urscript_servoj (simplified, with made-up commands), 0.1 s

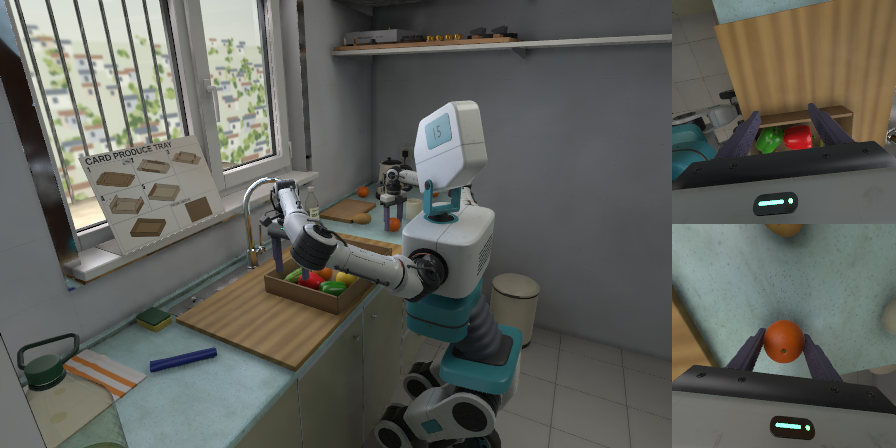R joints 101 74 -94 77 -88 97 -154, 452 -534 32, 0 0 -100, -39 -92 0, 68. L joints 134 48 -114 97 119 -97 134, 439 263 173, 0 0 -100, 100 -1 0, 89. Torso joints 212. Base. Camera -258 1123 761, 49 -79 -37, -86 -52 -3
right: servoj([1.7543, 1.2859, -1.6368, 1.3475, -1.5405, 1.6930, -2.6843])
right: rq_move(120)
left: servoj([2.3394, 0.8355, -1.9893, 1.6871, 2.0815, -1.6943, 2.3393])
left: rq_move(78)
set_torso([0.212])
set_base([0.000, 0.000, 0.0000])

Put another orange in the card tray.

right: servoj([1.8032, 1.2673, -1.6051, 1.3216, -1.5454, 1.7736, -2.6906])
right: rq_move(128)
set_base([0.000, 0.000, -0.0001])
